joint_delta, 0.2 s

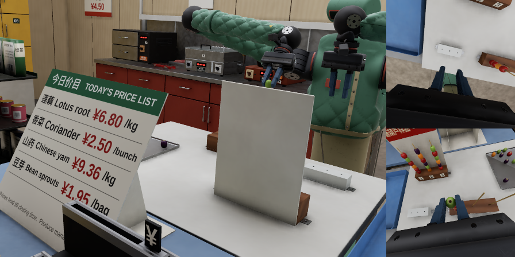R joints 123 51 -108 133 64 -79 -90, 684 -177 286, 70 -6 -71, -8 -100 0, 23. L joints 107 33 -90 101 -74 96 -121, 744 58 290, 0 0 -100, -16 -99 0, 28. Torso joints 610. Base. Camera 1923 207 476, -84 -46 -28, -49 87 5

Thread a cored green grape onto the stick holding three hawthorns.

R491498498483492509490498 B500500500
